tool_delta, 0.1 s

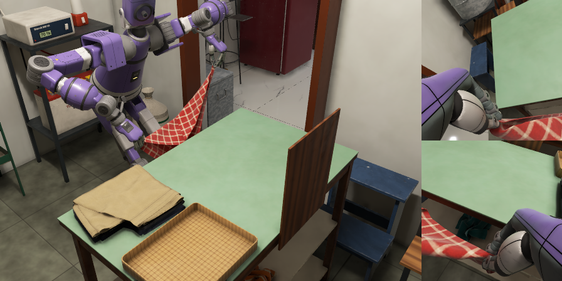R -319 937 1443, 9 93 37, 78 16 -60, 0, tips 17 43 124, 21 53 126, 2 47 125, -12 47 121. L 4 727 1788, -19 98 6, -93 -20 32, 0, tips 15 -45 124, 22 -52 126, 6 -50 127, -12 -47 122. Base. Camera 1766, -1 54 84, 100 2 0

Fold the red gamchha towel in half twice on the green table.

R496501464500492501500t503535481i497477489m503490494r500501500 L496493506501499509500t505466481i496522489m499513493r500500500
